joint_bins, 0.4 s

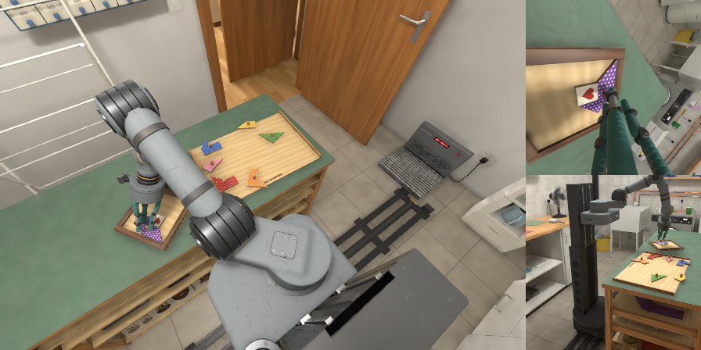R joints -41 31 56 110 48 43 44, 471 309 65, -18 49 -85, -96 11 26, 29. Torso joints 862. Base. Camera -2 130 842, 45 -30 -84, -56 -83 0

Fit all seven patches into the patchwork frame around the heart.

116 179 102 170 170 105 78 58 128 128 128 128
